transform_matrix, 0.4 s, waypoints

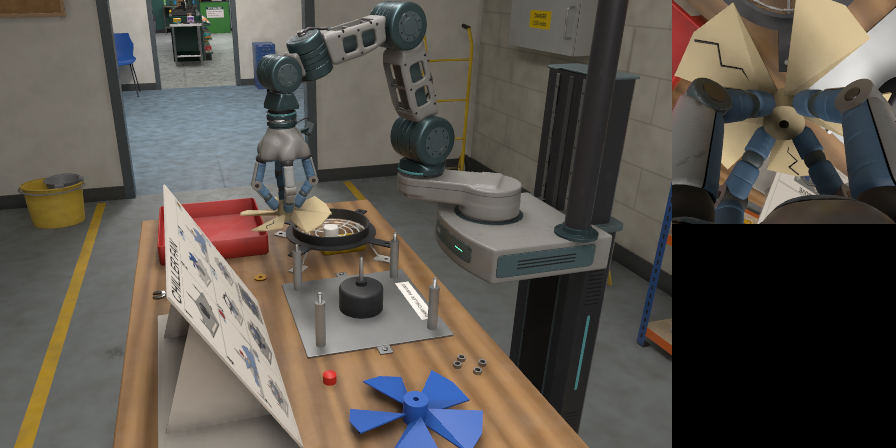R 538 8 171, -1 1 -100, 0 100 1, 29, tips 0 -24 156, 24 0 157, 0 24 157, -24 0 157. Base. Camera 723 1159 597, -23 -90 -38, -97 25 -1
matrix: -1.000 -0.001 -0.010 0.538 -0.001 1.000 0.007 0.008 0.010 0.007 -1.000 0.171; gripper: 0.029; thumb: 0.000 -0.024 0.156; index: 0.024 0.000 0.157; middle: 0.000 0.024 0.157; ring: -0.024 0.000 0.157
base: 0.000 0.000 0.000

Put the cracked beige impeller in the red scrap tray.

matrix: -1.000 0.002 -0.003 0.615 0.002 1.000 0.002 -0.125 0.003 0.002 -1.000 0.144; gripper: 0.014; thumb: 0.000 0.005 0.140; index: -0.019 0.000 0.126; middle: 0.000 -0.018 0.127; ring: 0.018 0.000 0.128
